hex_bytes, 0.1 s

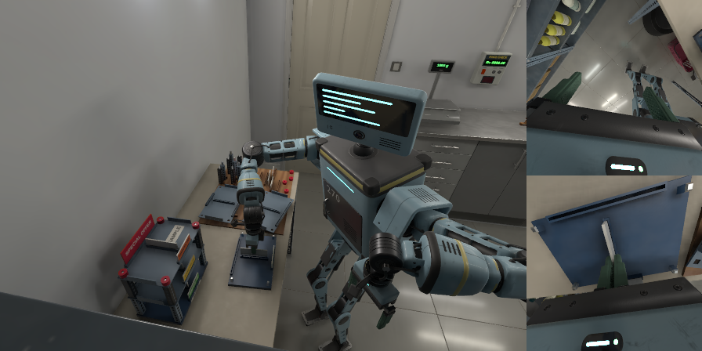R -45 959 797, 0 100 0, 12 0 99, 3. L 276 714 410, 0 100 0, -37 0 93, 110. Base. Camera 1032, 0 58 82, 100 0 0

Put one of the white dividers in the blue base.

80380581F800800800FFF800800800800800800000800800800
